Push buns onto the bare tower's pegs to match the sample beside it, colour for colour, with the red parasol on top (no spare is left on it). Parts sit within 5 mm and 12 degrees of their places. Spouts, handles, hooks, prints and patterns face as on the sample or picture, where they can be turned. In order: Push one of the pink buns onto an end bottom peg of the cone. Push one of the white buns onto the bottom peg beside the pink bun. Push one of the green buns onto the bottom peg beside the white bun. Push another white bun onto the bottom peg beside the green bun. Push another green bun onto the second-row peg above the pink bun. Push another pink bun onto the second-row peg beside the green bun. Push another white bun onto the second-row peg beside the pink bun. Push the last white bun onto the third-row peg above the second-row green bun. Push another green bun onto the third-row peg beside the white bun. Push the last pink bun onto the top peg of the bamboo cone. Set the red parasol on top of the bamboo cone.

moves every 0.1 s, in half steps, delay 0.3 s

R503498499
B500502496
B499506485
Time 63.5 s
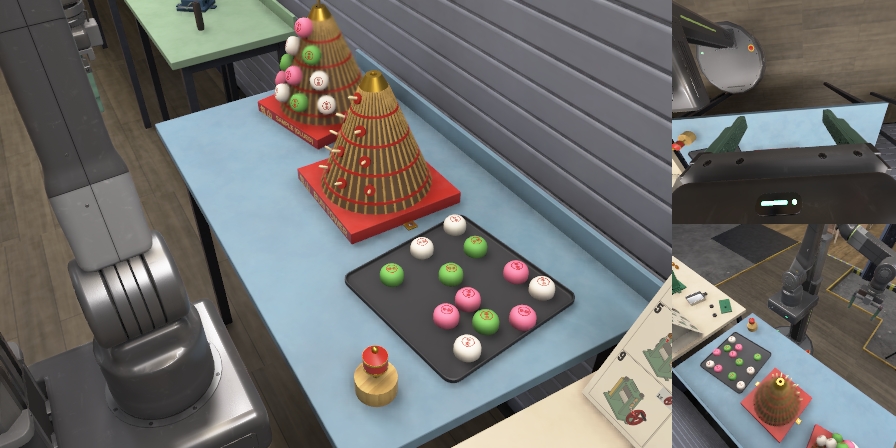C541 R388629492500600500455500589110e415535411

B497512471
B495518457
B495523445
B495527435
R503500499 B495529429
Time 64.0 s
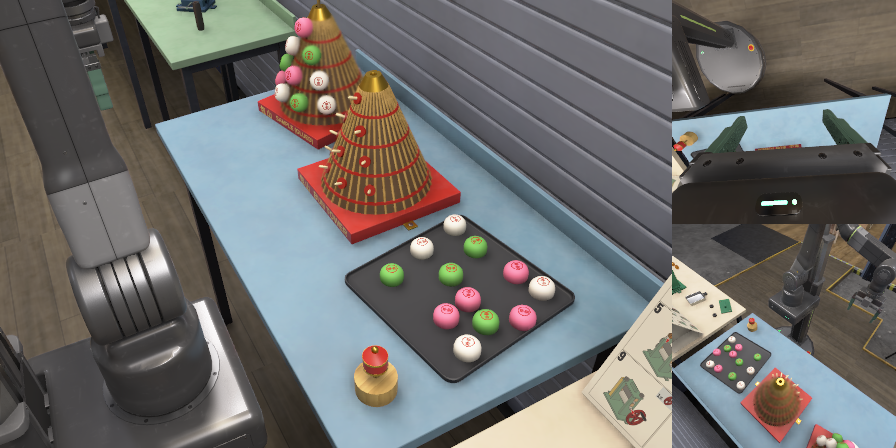C541 R394629497500600500462500592110e414536414

B494530426
B494530427
B494529431
B495526437
B496522446
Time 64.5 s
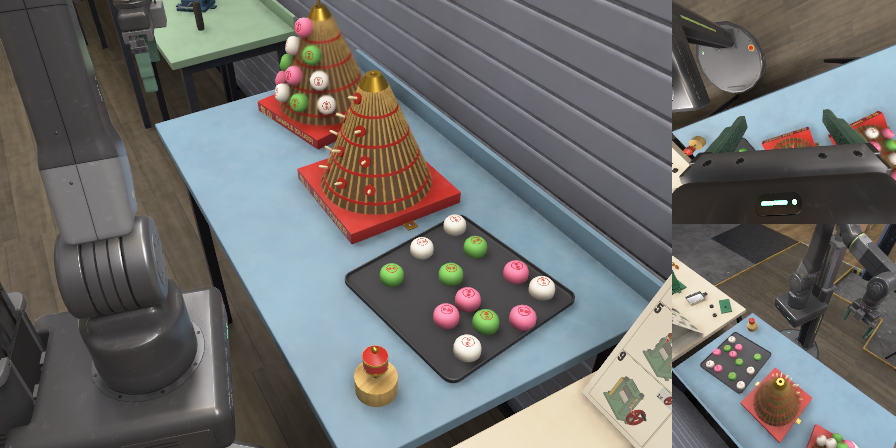C541 R416629512500600500487500599110e414536426

B497517458
B497511473
B499505487
hold
hold
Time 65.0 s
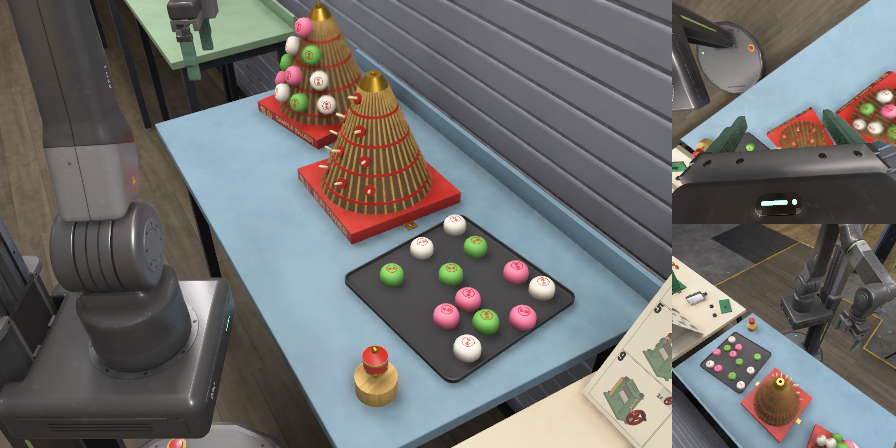C541 R433629519500600500505500600110e416535434

hold
hold
R512504490
R527510478500498500500
R551524463500492500500
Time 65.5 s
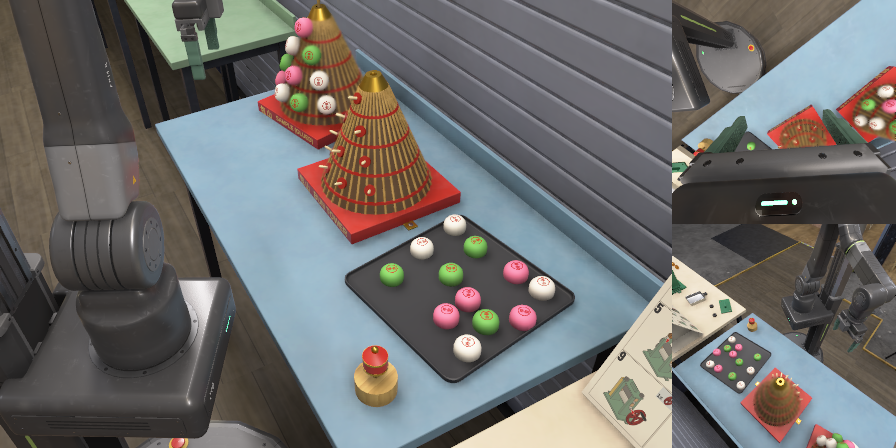C541 R434629519500600500506500600110e416535435

R570540451500486500460
R587552441500478500460
R593558438500472500460
R594560436500466500500
R594562436501462498460
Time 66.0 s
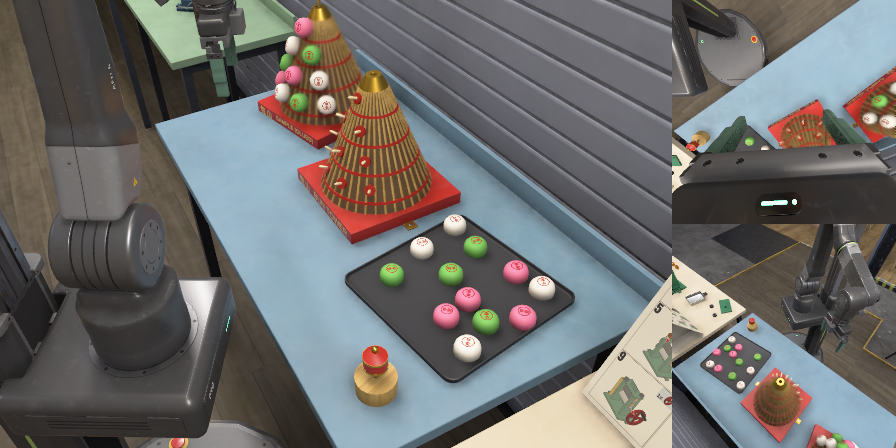C541 R448638509500600500495500600110e420535432

R594564436501460498470
R595564438501460498500
R595564438501458498500
R595564438499456497500
R596564437499456497500
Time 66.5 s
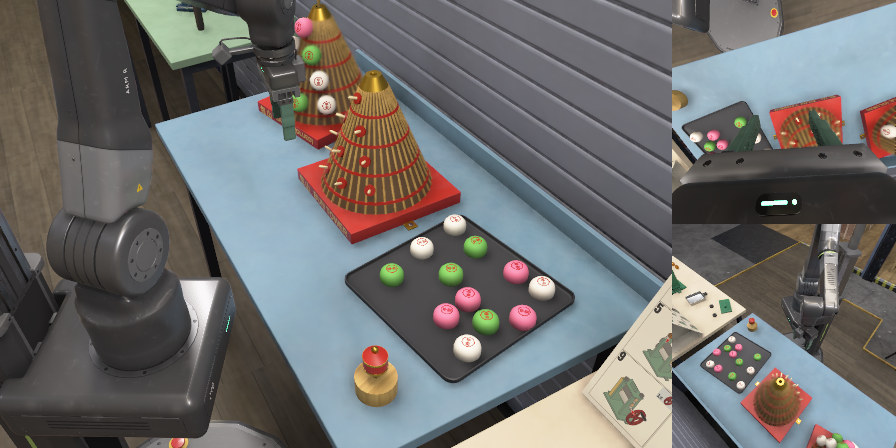C541 R473655492499600501462499592068e429537436

R596562437499458497500
R596562437499458497500
R596560439498458499500
R597560438498460499500
R596560437498462499500
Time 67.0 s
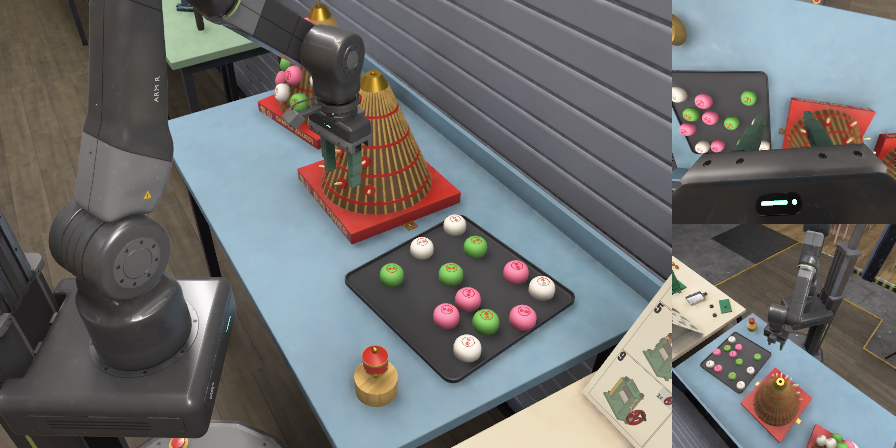C541 R498672476500600500429500571056e447543443

R597558438501464498500
R597558438501464498500
R596558435499466497500
R596556437499470497500
R588554442500476500500
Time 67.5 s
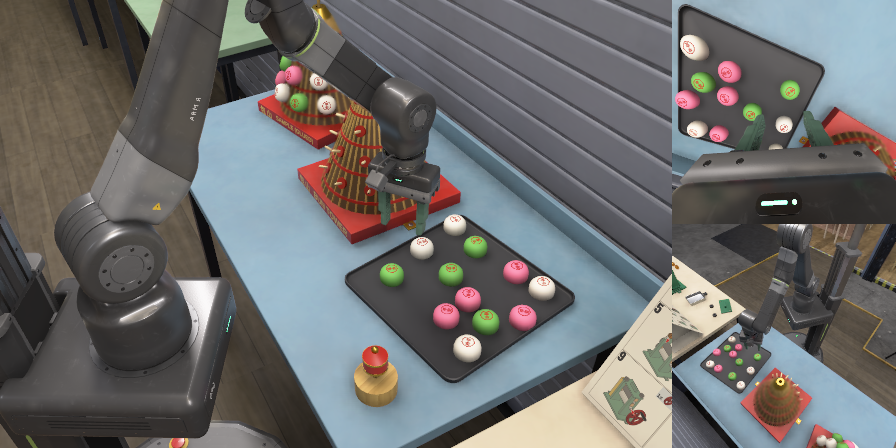C541 R524688459499600500409499542056e471554444

R576550449500480500500
R552540464501486498500
R529526479
R512512490498498499500
hold
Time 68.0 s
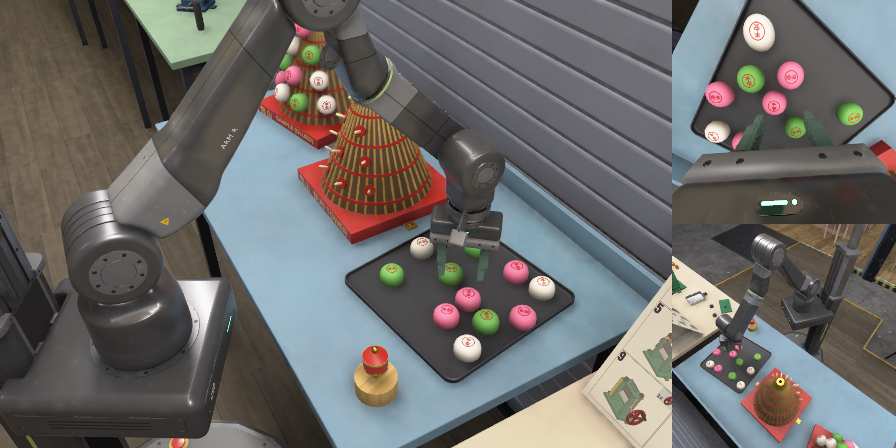C541 R545702445499600500402499522056e491568439

hold
hold
hold
hold
R496498498
R496496498
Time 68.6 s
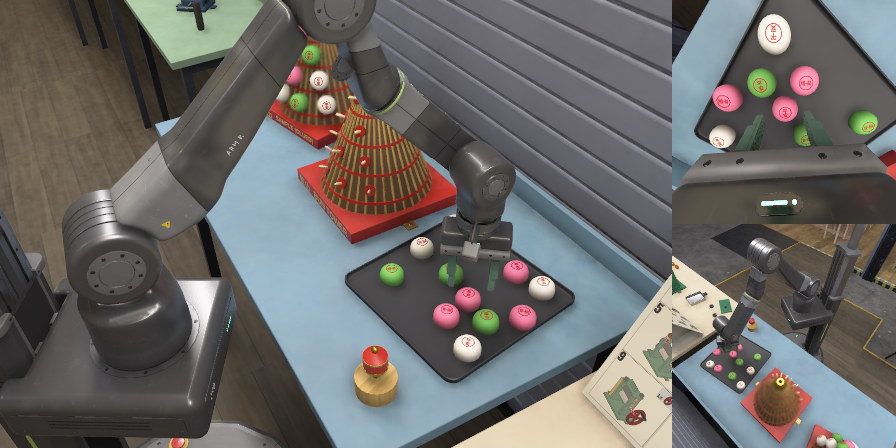C541 R547704444499600500402500521056e492570439

hold
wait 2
R496512500501500498500
R494526499
R496534500
R498534499
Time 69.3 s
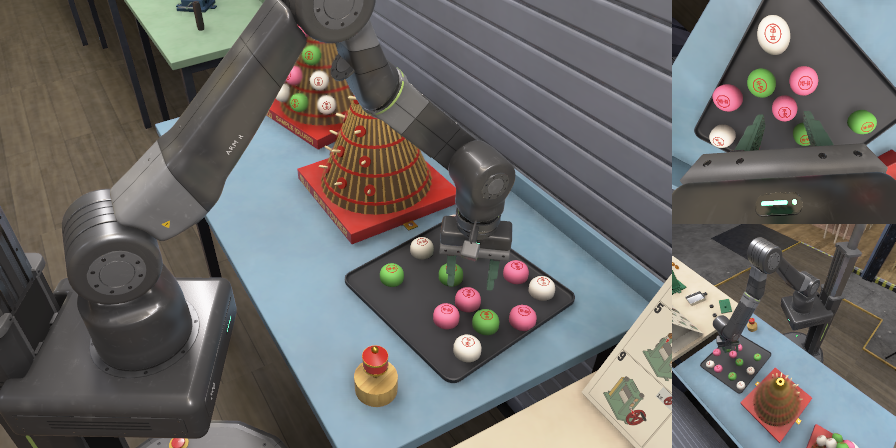C541 R547704444500600500402500521056e492570439

R498530499
R496524498
R498516499
R498510499
R498506499
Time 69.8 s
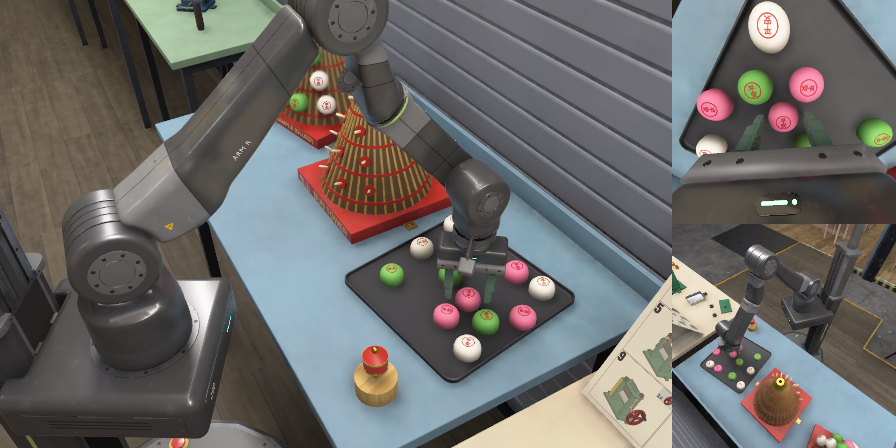C541 R546713444500600500402500521056e496576441

hold
hold
R499498497502498501485
hold
hold
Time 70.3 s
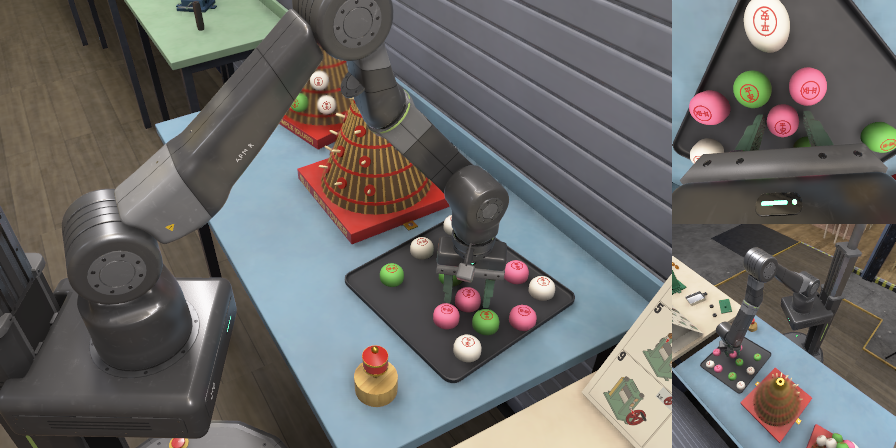C541 R546715444500600500402500521056e497577442

hold
hold
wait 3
R498484499501500498490
R496468503499500497500
R485456512495492497500
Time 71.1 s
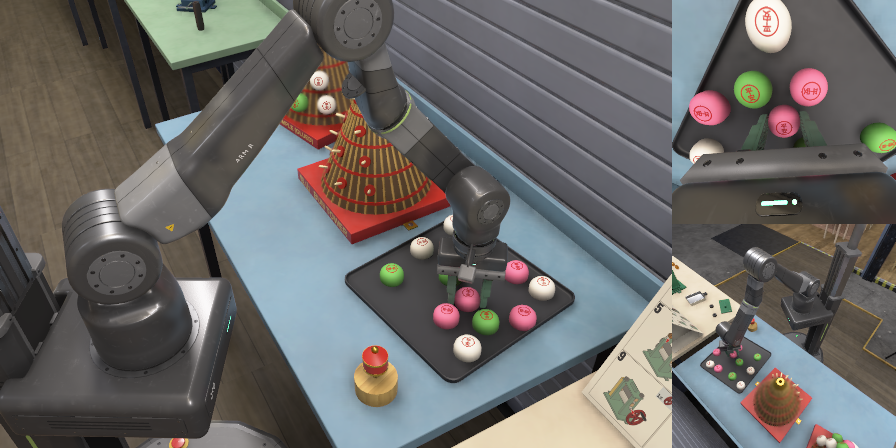C541 R546715444500600501402500520044e497577441

R467450528490480497500
R446450549485466494500
R429452564480458492500
R417458574478456491500
R410462575480458490500
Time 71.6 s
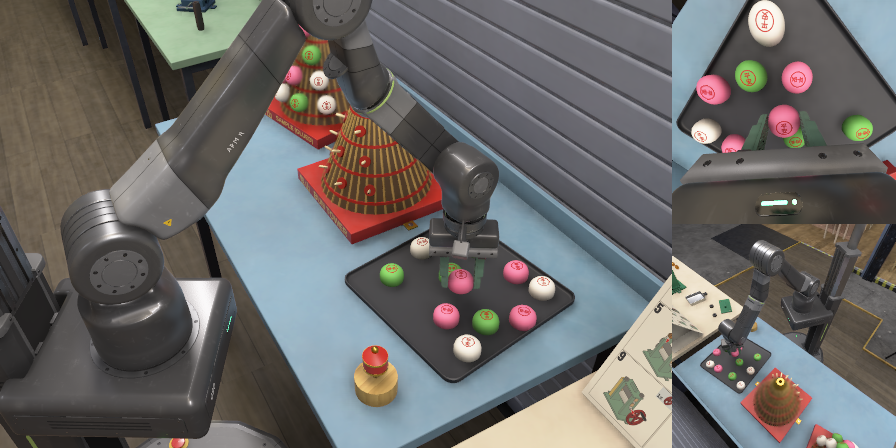C541 R540704450503600494400504506044e487568445

R408468574480460490500
R406470573482464491500
R406474573483468489500
R404474572482470486500
R406478573481474484500
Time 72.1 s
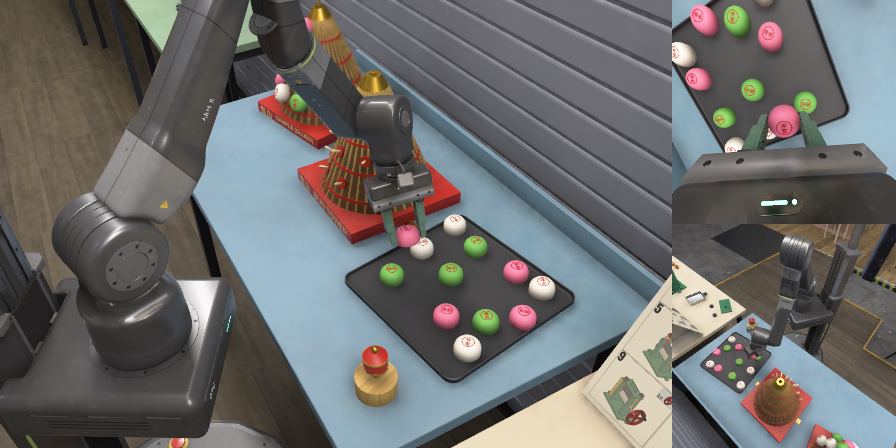C541 R517694471518596479406510467044e465559460

R409480577481476481500
R412484579478478477500
R419488584475480474500
R429492590473480470500
R439496597469478468500
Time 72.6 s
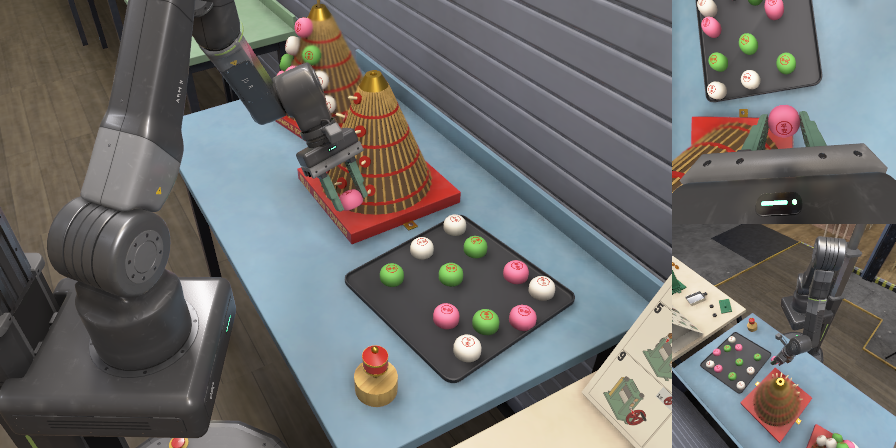C541 R492689492540586468419516443044e442559474

R452502606466478469500
R467508613465478471500
R483514617465478475500
R494516616467478481500
R504516606469480486500
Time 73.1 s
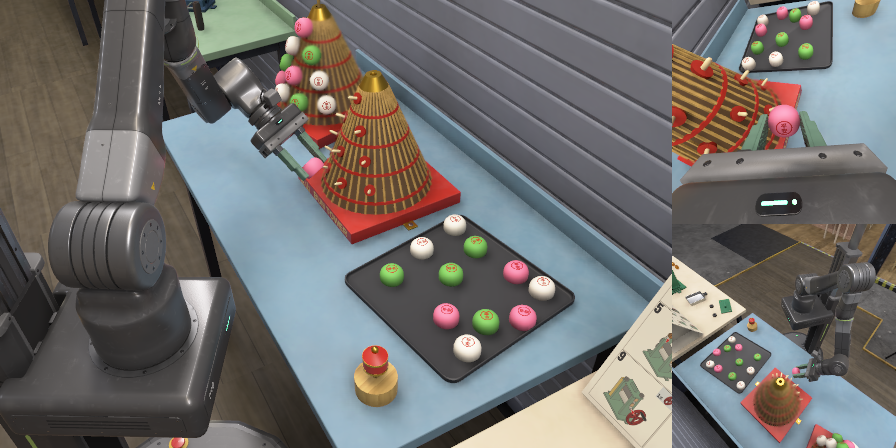C541 R477688519568560457438516424044e423578496

R512516590474482489500
R516514560483486494500
R517510533490490497500
R513504514496494500500
hold
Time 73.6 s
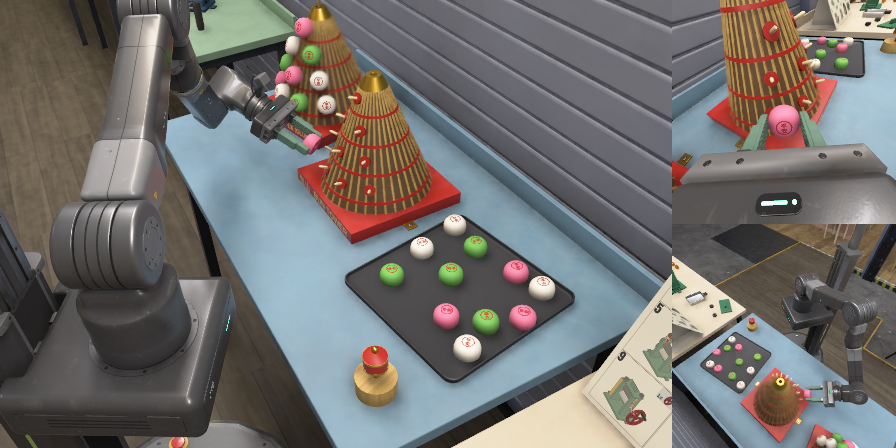C541 R478693545581539457452502412044e419603509

R504500497
R502500496
hold
hold
hold
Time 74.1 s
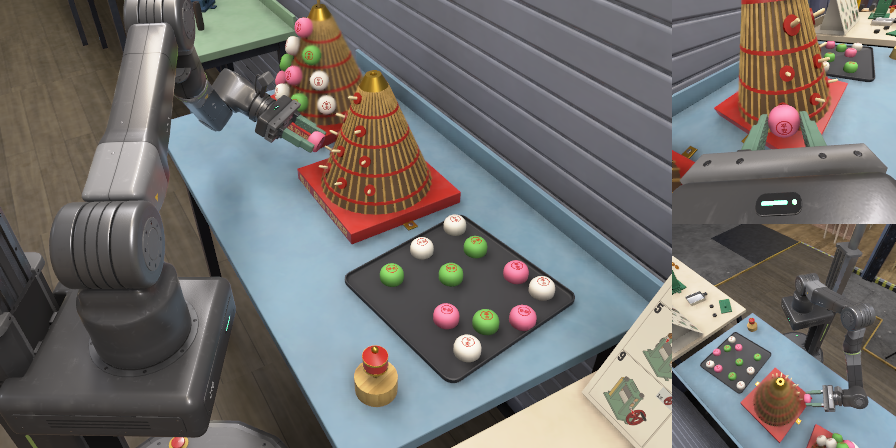C541 R479694547582538458455500411044e420605510

R504500497
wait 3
R509502496
R515504492498500499500
R521506490
R522508489
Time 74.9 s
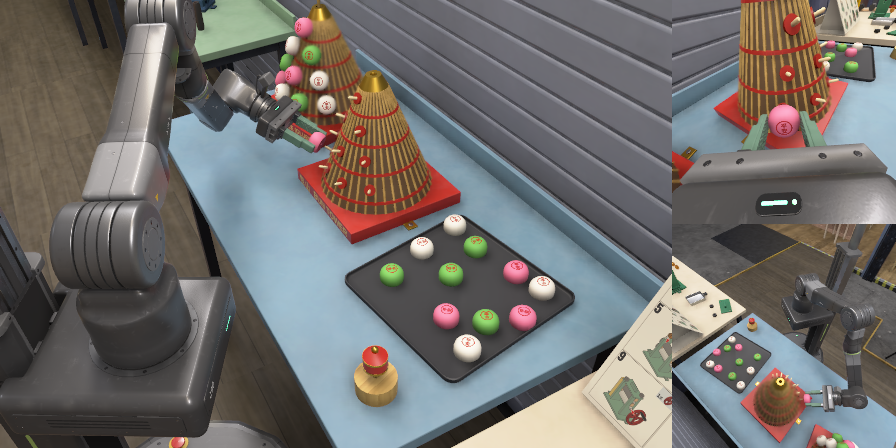C541 R480694547582538458455500411044e420605510

R523510487
R523510485
R526512484
R526512484
hold
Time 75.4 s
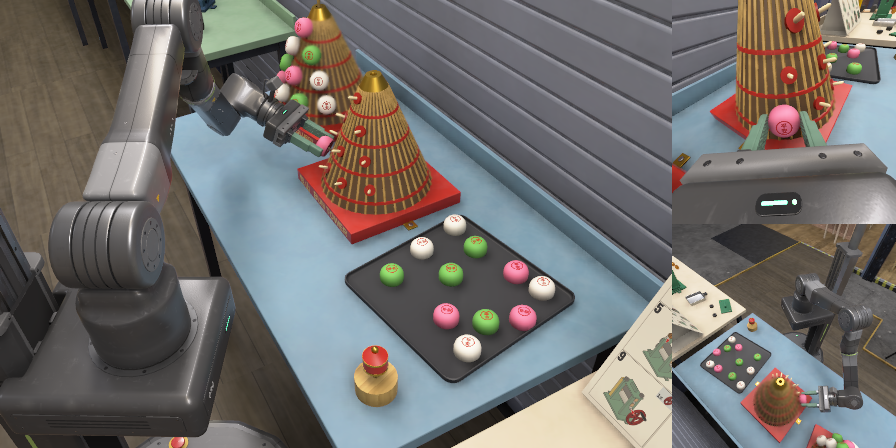C541 R485696545583537458455499411044e423606510

R514506491
hold
hold
R505500496
R501498498500500500511
R499498497
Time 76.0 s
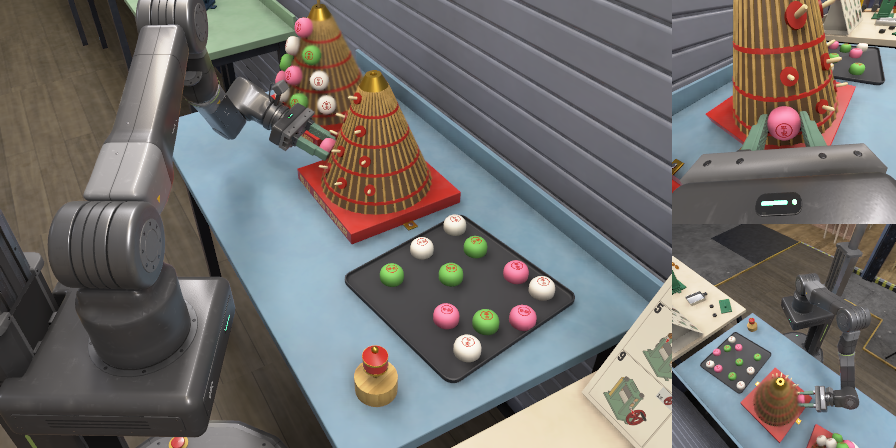C541 R487697544583537458455499411044e425606510

hold
R501498498
R497498501
R487494504
R476484508
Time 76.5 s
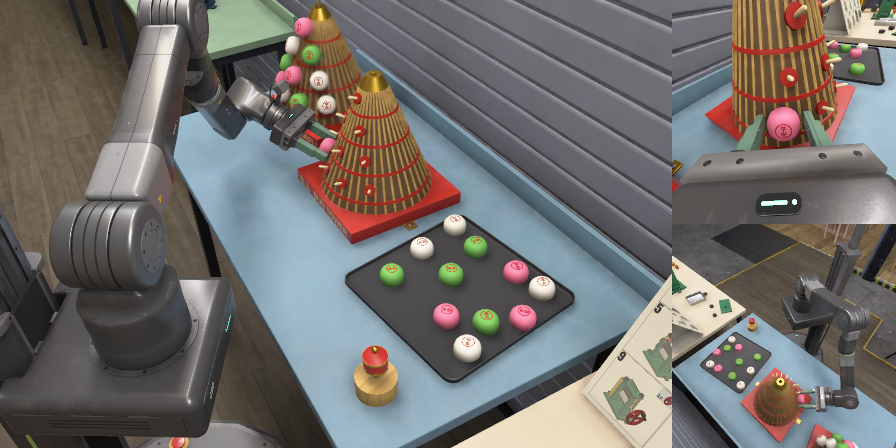C541 R487697544583537458455499411055e425606510

R469468500501500503500
R469450482499498506497
R475428456503496513500
R483416433505496521500
R496416415508496529500
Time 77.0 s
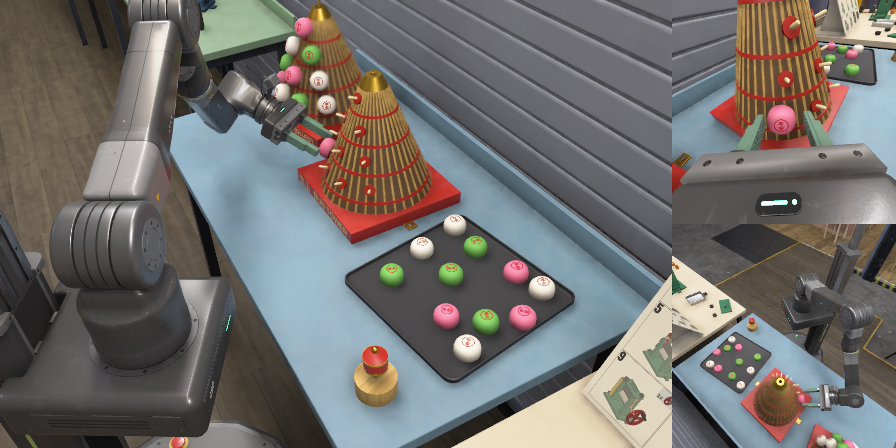C541 R481691543582539458456498410055e421600508

R510426406509498534500
R529442400513500540500
R543458399514502543500
R561476399514506543500
R574490403512506542500
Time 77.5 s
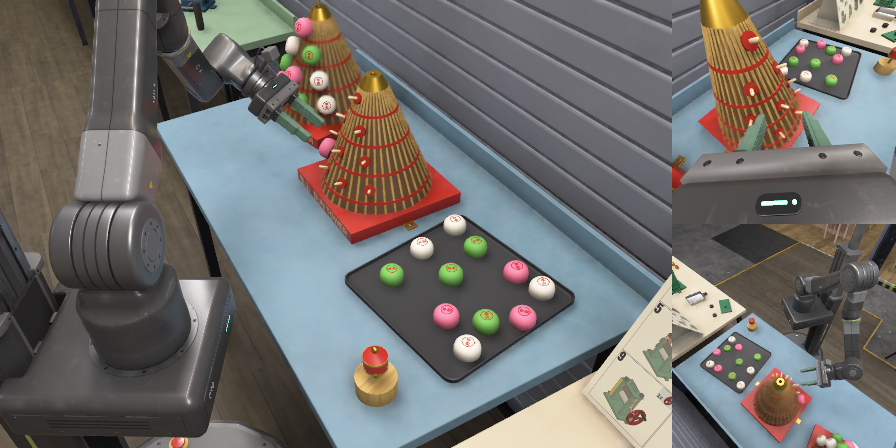C541 R481671522570563465460494409052e424565485

R585504409509506539500
R591514414508506533500
R595522421507506530500
R597526424506504528500
R600530428506502523500
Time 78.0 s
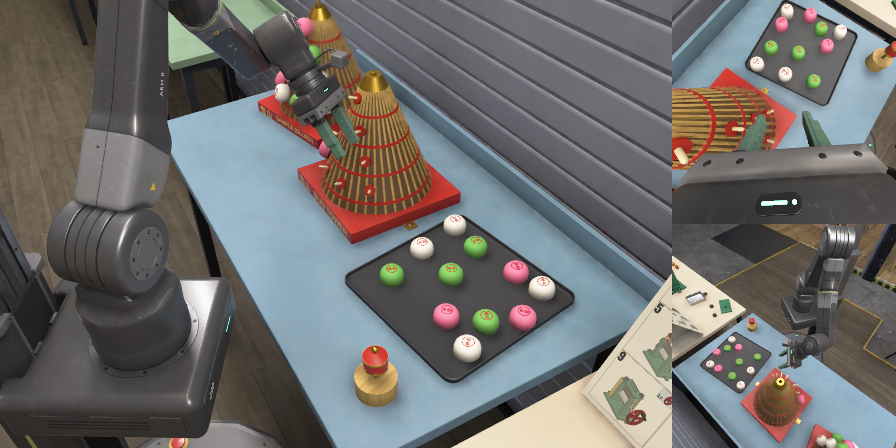C541 R501670496540587471458489410052e441551464

R601532430507500522500
R602534433507496522500
R604536434508494520500
R604536437509492518500
R605538439510492516500
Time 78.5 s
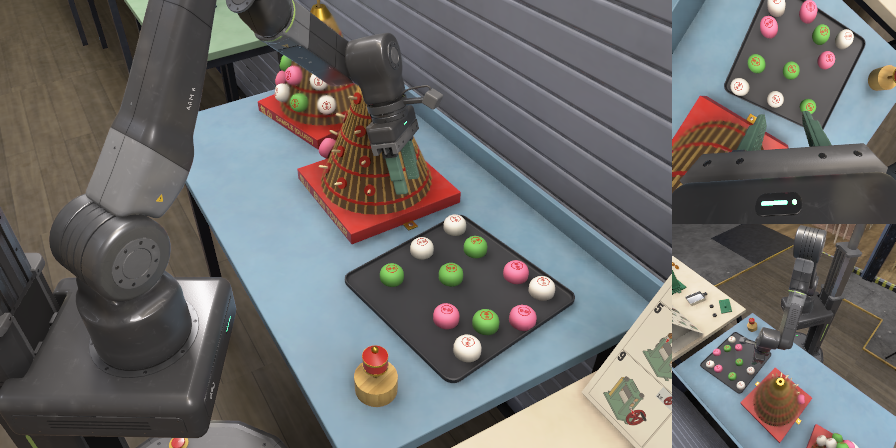C541 R528678478518595476460485409052e463556457

R604540441511488514500
R604542441511486513500
R604544443515484510500
R601548444516482508500
R591552450515480506500
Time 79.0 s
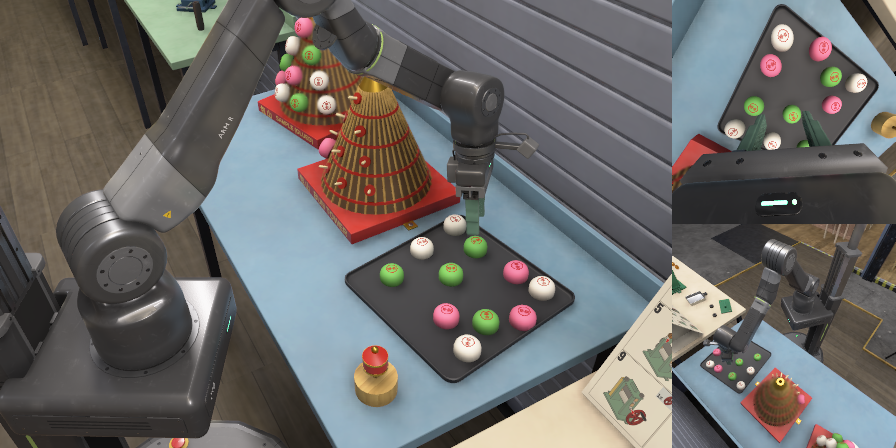C541 R557689461505599487471489405052e487570449

R577554459513482505500
R550546472508488502500
R523534485504494500500
R506516496
R501504498501500498500
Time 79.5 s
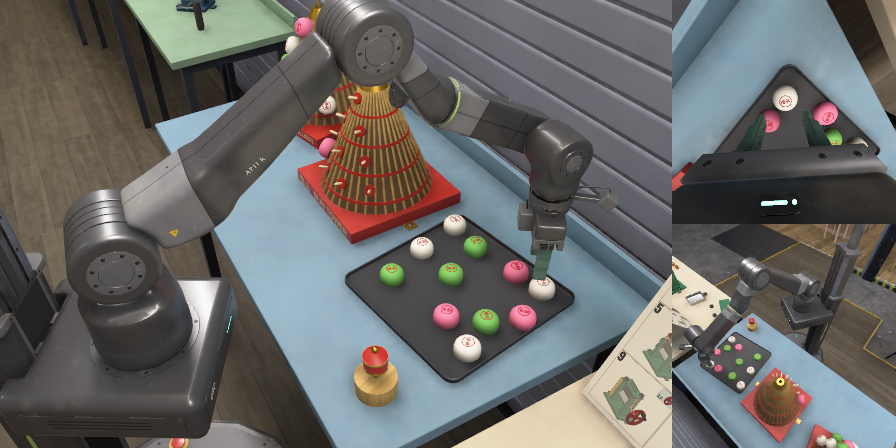C541 R579703449499600499486499401052e506589440

hold
hold
hold
hold
R496498500
hold
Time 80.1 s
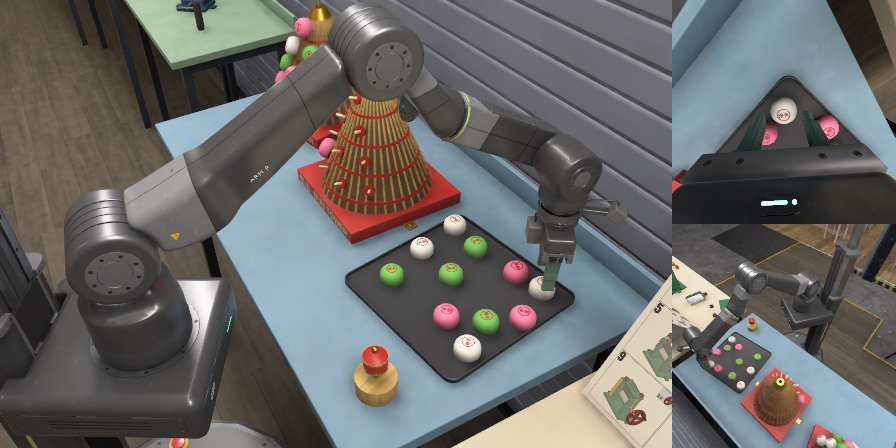C541 R580706449500600500487500401052e507591440

R496498500
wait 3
R499512497
R499528497
R498536499
R498532499
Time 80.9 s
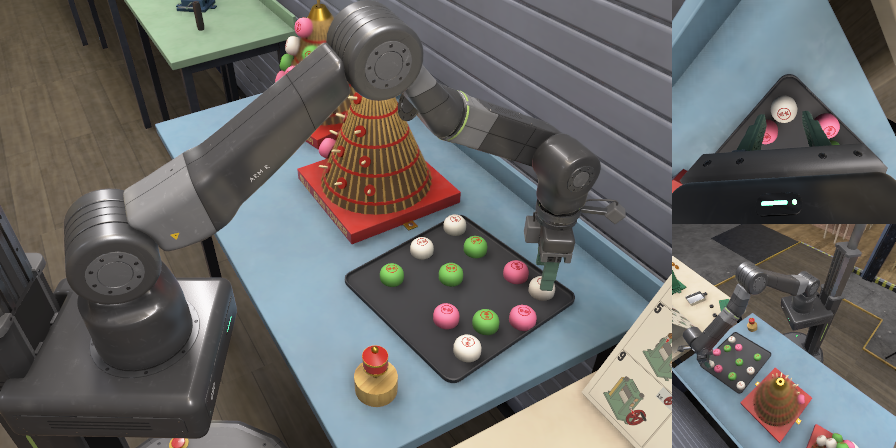C541 R580706449500600500487500401052e507591440

R498524499
R498514499
R498506499
hold
hold
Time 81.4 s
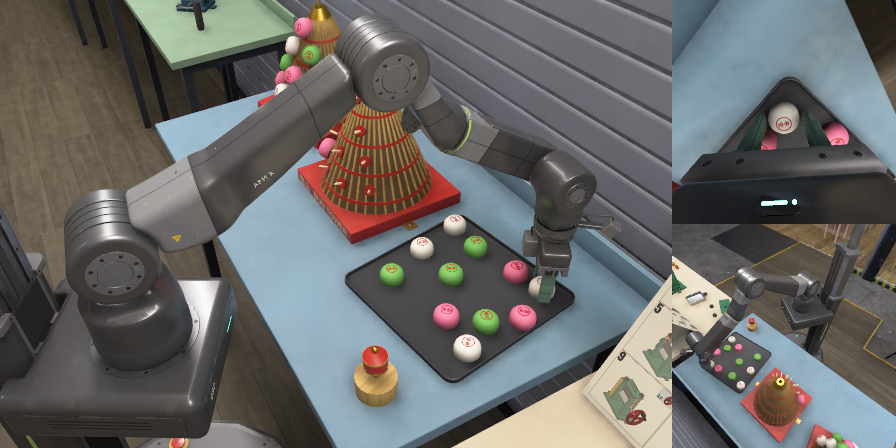C541 R580714449500600500487500401052e509596441

R499498497500498500487
hold
hold
hold
hold
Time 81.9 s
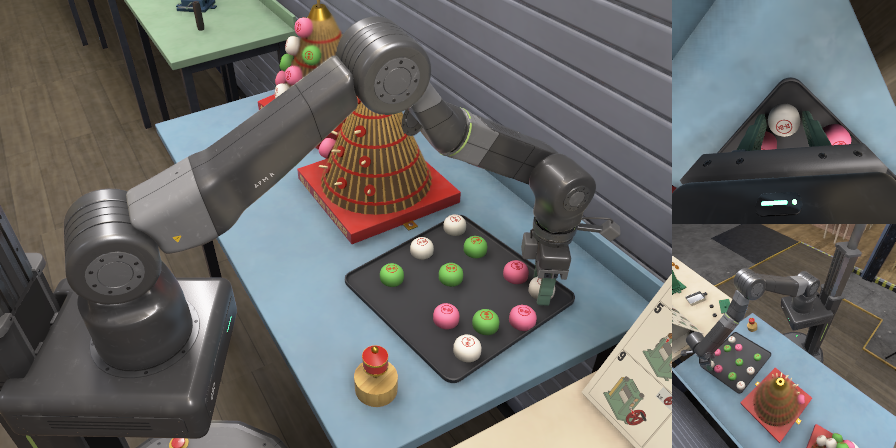C541 R580715449500600500488500401052e509596441

hold
hold
R498498499501500498494
hold
hold
R498484499500500500490
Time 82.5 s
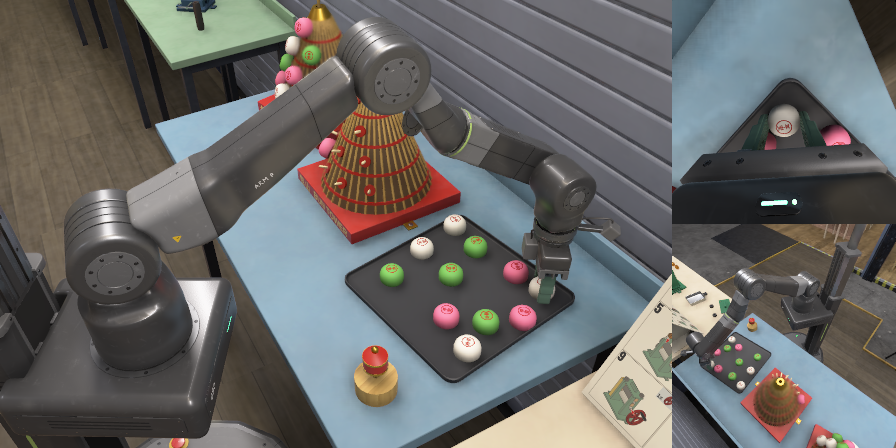C541 R580715449500600500488500401044e509596441

R496468500
R480452508495494497500
R461448518490486493500
R437450535484476487500
R416458545479468485500
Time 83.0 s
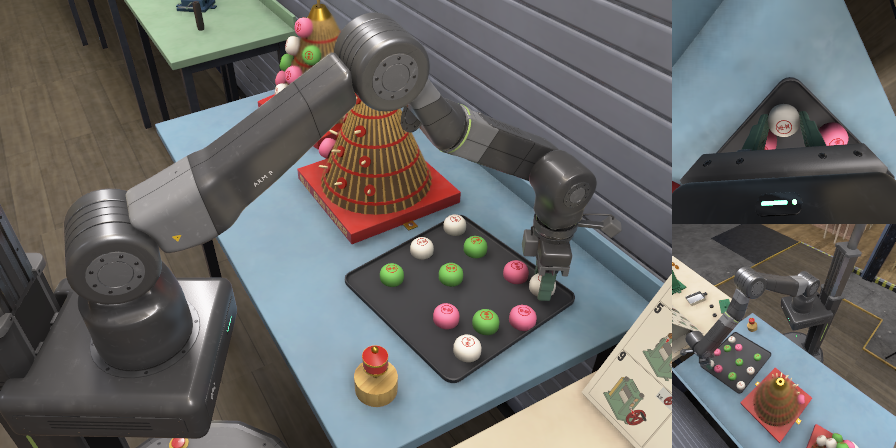C541 R580711449501600500488500401044e507592441

R402464551475462483500
R397470552475458483500
R394474553475456483500
R392476552477454484500
R392476552480454483500
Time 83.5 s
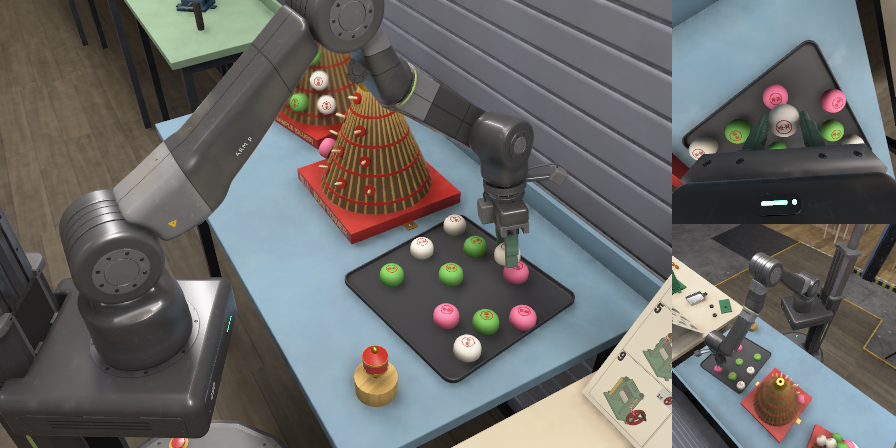C541 R560699461516597484514482403044e488573453

R392478552481456484500
R392480552484456483500
R392480552484456483500
R392482557485456481500
R395482561487456477500
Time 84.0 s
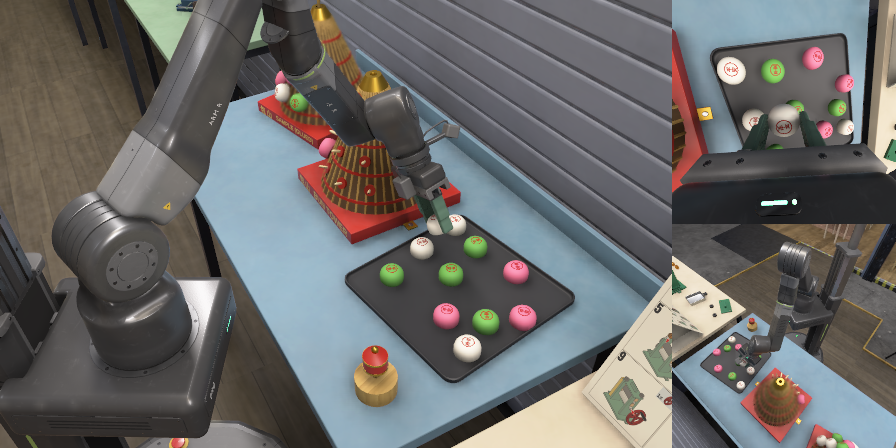C541 R531693476540589476547458422044e467563464

R397486564489456474500
R402488569489456469500
R407494576491456466500
R411498582491456464500
R418504590492458462500
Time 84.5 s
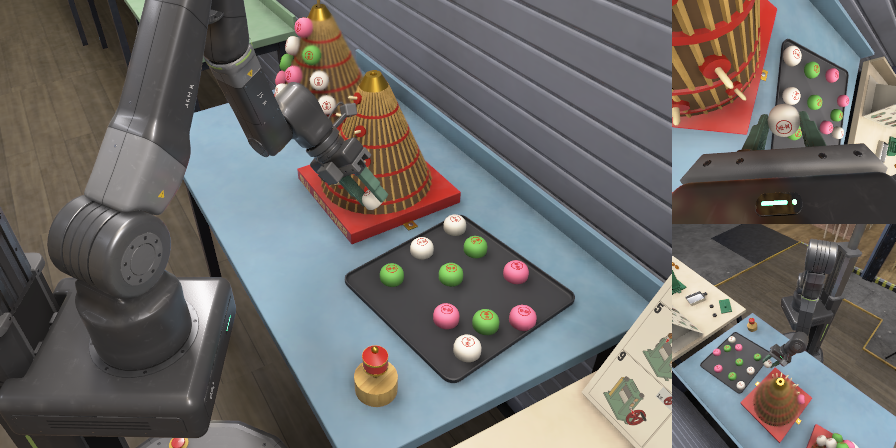C541 R502689492565575487562438452044e447561474

R425508594491462461500
R438516590491472466500
R455518578490480470500
R478518556492488480500
R496514534495494488500
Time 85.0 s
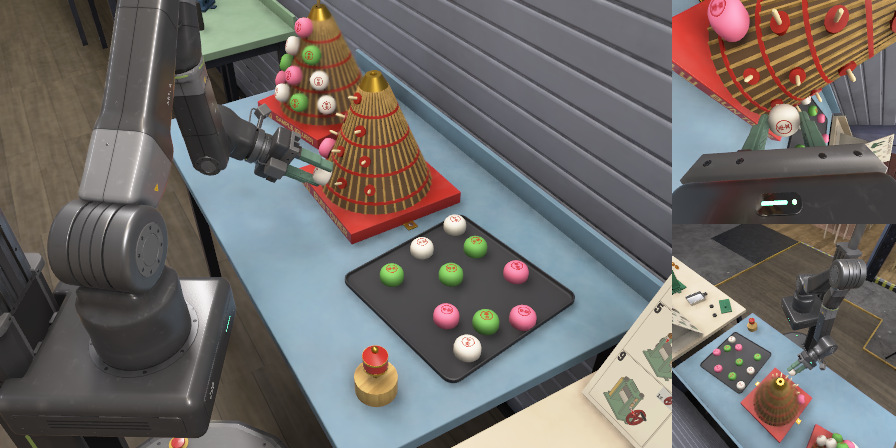C541 R480690516587549510550415481044e428575493

R504506513
hold
R501498498
hold
hold
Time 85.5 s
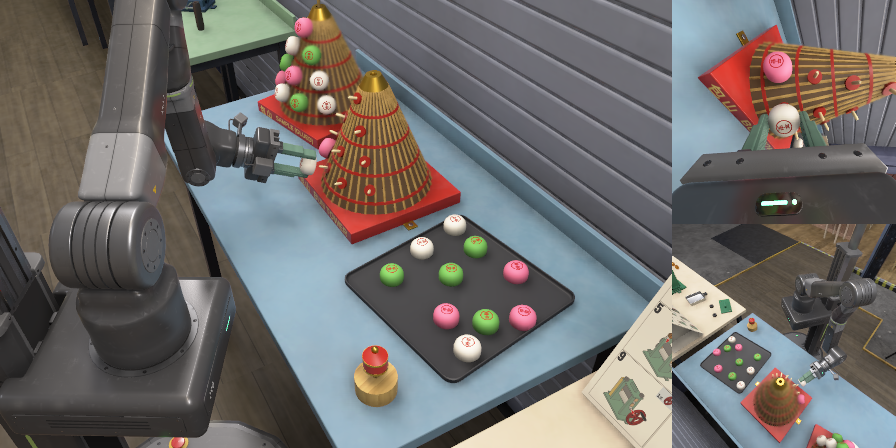C541 R476694527592537515539409489044e424583499

hold
R504500497
hold
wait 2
R507502499498500499500
R516504499
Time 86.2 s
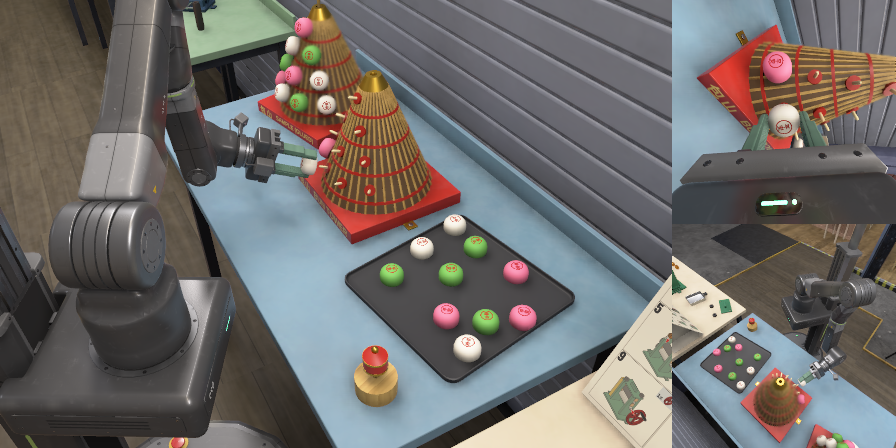C541 R476694527591538515539409488044e424583499

R522508500498500499500
R522508500
R524508501
R524508501
R526508502
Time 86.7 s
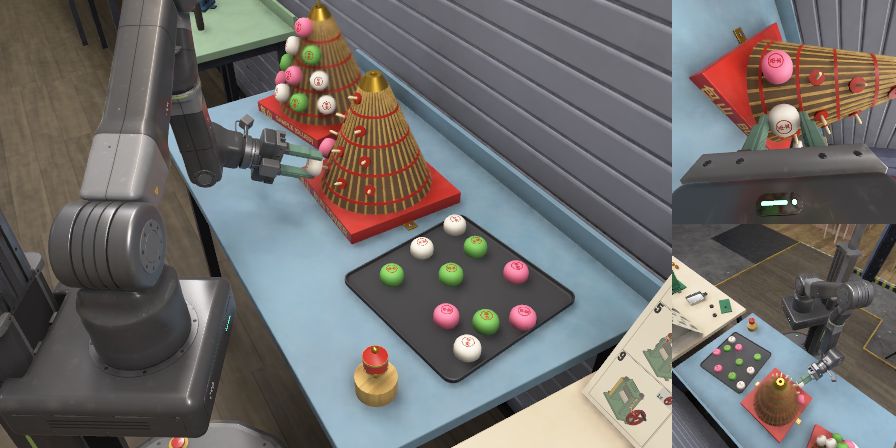C541 R480695527592537514539408490044e427585500

R521508502
R515504501
R512502499500500500490
R510502498500500500490
R510502498502500501490
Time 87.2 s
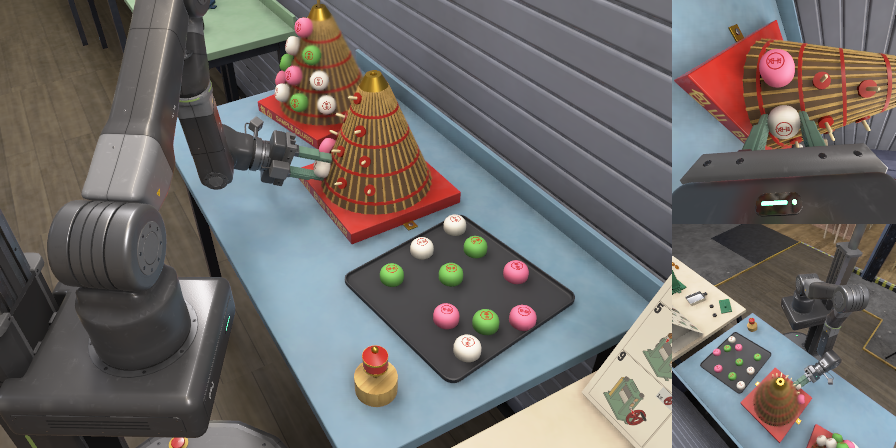C541 R484697528592537514539408490043e431587501

hold
hold
R510502498500502500500
hold
hold
R505500498500500500500
